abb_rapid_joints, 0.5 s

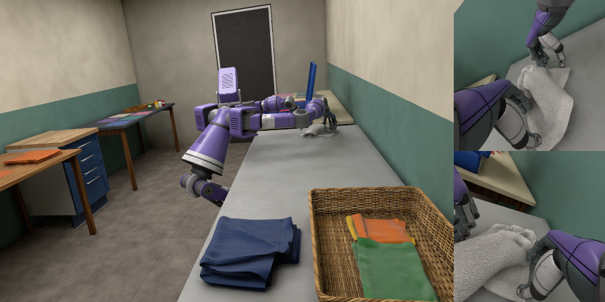R joints 121 48 -75 67 -108 63 -163, 710 -316 52, 0 0 -100, 100 7 0, 47, tips 15 16 124, 21 78 125, 4 78 125, -13 78 121. L joints 128 -6 -87 55 67 -63 39, 658 -163 54, 0 0 -100, -90 44 0, 47, tips 14 -16 124, 21 -78 126, 4 -78 126, -13 -79 122. Torso joints 254. Base. Camera -1120 -1620 608, 57 77 -28, 78 -61 -12
T_ROB_R: MoveAbsJ [121.2,47.5,-74.7,67.4,-107.7,63.0,-163.4], vmax, fine, tool0;
T_ROB_R: g_MoveTo 47.2;
T_ROB_R: Set_thumb [15.1,15.7,124.1];
T_ROB_R: Set_index [21.2,77.8,125.4];
T_ROB_R: Set_middle [3.6,78.1,125.4];
T_ROB_R: Set_ring [-12.8,78.5,121.3];
T_ROB_L: MoveAbsJ [128.4,-5.8,-86.9,54.8,66.9,-63.2,39.4], vmax, fine, tool0;
T_ROB_L: g_MoveTo 47.1;
T_ROB_L: Set_thumb [14.5,-15.8,124.4];
T_ROB_L: Set_index [20.8,-77.9,125.6];
T_ROB_L: Set_middle [3.7,-77.9,125.8];
T_ROB_L: Set_ring [-12.6,-78.6,121.5];
Set_torso [254.2];
Set_base [0.0,0.0,0.0];

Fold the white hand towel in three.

T_ROB_R: MoveAbsJ [120.4,47.6,-74.8,67.6,-107.9,62.2,-163.1], vmax, fine, tool0;
T_ROB_R: g_MoveTo 47.3;
T_ROB_R: Set_thumb [15.2,16.0,124.1];
T_ROB_R: Set_middle [3.7,77.5,125.4];
T_ROB_L: MoveAbsJ [128.6,-5.6,-88.8,55.1,67.8,-61.9,40.1], vmax, fine, tool0;
T_ROB_L: g_MoveTo 47.3;
T_ROB_L: Set_thumb [14.5,-15.6,124.4];
T_ROB_L: Set_index [20.9,-78.1,125.6];
T_ROB_L: Set_middle [3.8,-78.0,125.8];
Set_base [-0.1,0.0,0.0];
